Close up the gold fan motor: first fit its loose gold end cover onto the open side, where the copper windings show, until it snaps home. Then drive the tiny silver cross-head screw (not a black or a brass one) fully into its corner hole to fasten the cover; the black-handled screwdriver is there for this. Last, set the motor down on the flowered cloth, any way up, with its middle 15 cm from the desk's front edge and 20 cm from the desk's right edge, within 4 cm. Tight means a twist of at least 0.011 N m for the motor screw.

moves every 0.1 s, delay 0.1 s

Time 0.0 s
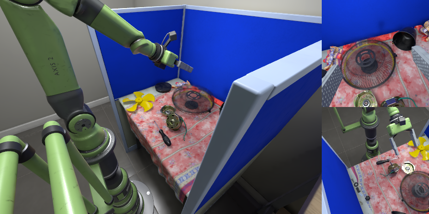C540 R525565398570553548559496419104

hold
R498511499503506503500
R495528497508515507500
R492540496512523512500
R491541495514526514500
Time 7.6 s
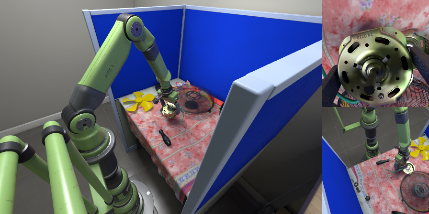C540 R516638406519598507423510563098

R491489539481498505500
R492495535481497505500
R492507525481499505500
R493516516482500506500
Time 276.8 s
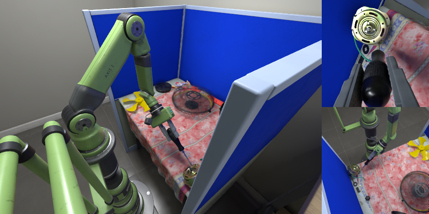C540 R517627340551563442427568510031

R498503501531540471500
R498503501531539471500
R499503501531540471500
R499503502531540471500
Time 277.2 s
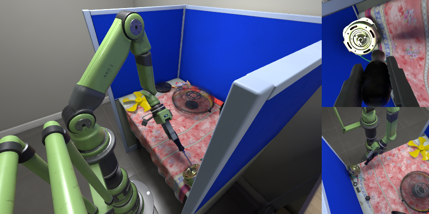C540 R516628341547568444477570567031

R500503502531540471500
R500503503531540471500
R501502503531540471500
R502502503531540471500
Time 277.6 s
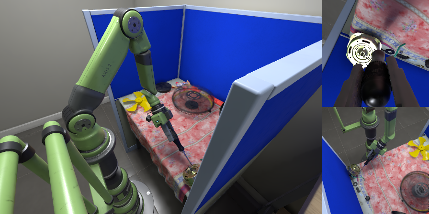C540 R516629342546573449541533585031

R502501502529538473500
R502501501519526482500
hold
R500501500502503499500
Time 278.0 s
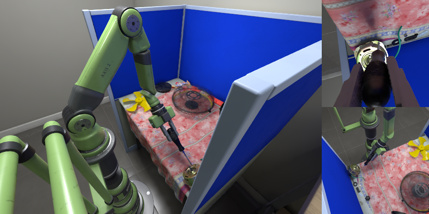C540 R517629343548575454577489563031

hold
hold
hold
R497497501
R496495503498498502500
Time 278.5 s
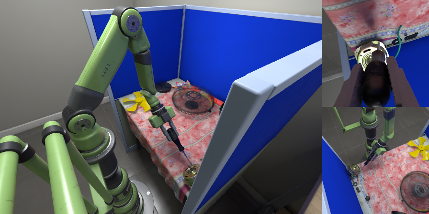C540 R517630343548575454577489562031

R497494505489487511500
R499495505478474521500
R499496502471465528500
R499497500470461530500
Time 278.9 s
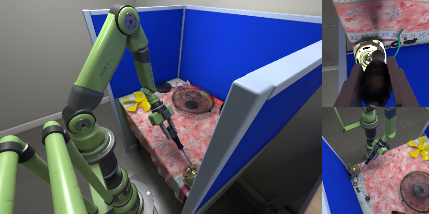C540 R516628344545575451567508574031

R499497498470460530500
R499497498470460530500
R499497498470461530500
R500497498470461530500
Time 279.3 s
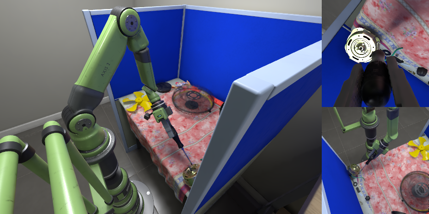C540 R516627344544571445510557581031

R502497498470461530500
R502497499470460530500
R502498499471460530500
R502498500471460530500
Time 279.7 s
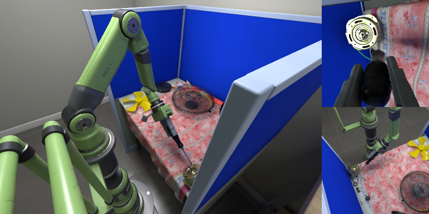C540 R516625343547566441447574541031

R503498500470460530500
R503498501470460530500
R503498501470461529500
R503499501470461529500
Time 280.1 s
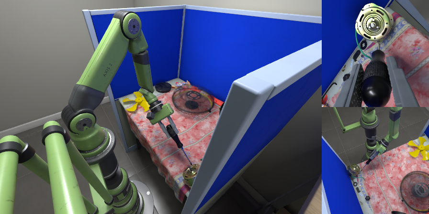C540 R517625343553562442416549476031

R503499502470461530500
R502500503471461530500
R502500503471461530500
R501501503470461529500
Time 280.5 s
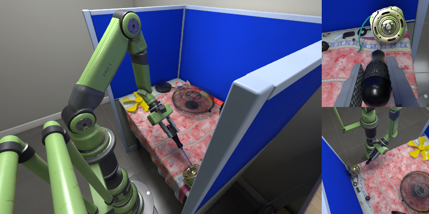C540 R518625344558562447434497425031

R501502503470460530500
R500502503470460530500
R500502502471461530500
R499502502470461529500
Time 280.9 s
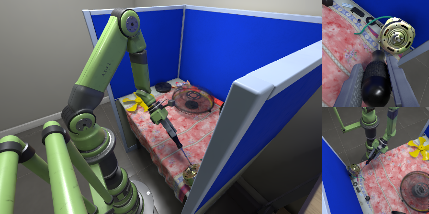C540 R518625345559565453491447416031

R499502502470460530500
R499503501470460530500
R499503500471461530500
R498503500471461529500
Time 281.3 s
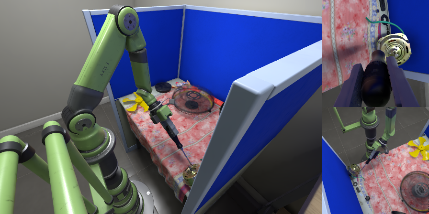C540 R518626346556570457554429455031

R498503500471460530500
R498503499472462528500
R500503498481475519500
R501502498
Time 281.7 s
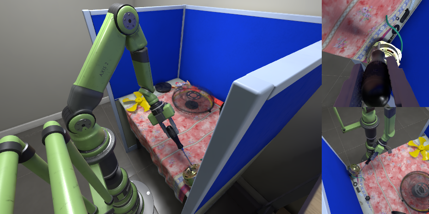C540 R517628346551574457586452518031

R501501498
hold
hold
hold
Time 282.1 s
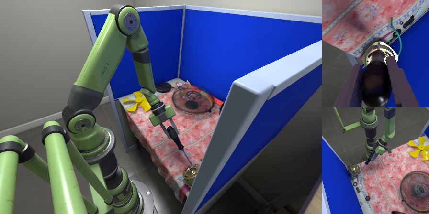C540 R518628345549575456587460529031

R501501499
R502502498
R502502497
R502502498
R501502498501501499500
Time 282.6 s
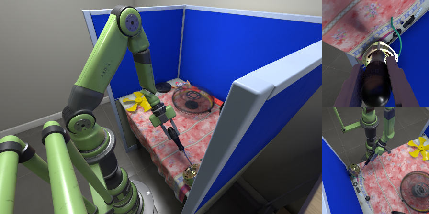C540 R518629344549575456587460529031

R502502499504505496500
R502500499512516488500
R503499499520527480500
R503499499526535474500
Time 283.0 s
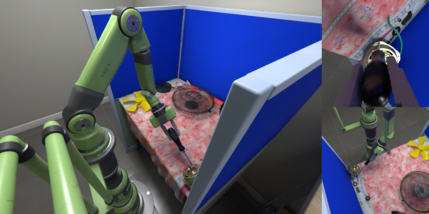C540 R519629344551574457585449513031

R503499499529539471500
R503498498530541470500
R502498497530541470500
R502498497530541470500
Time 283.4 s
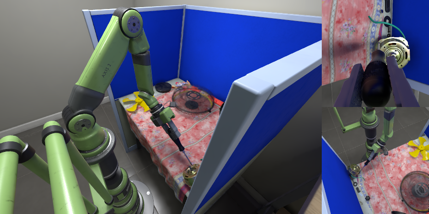C540 R520628344557570457551429452031

R501498496530541470500
R501498496530541470500
R500499496530540470500
R500499496529540471500
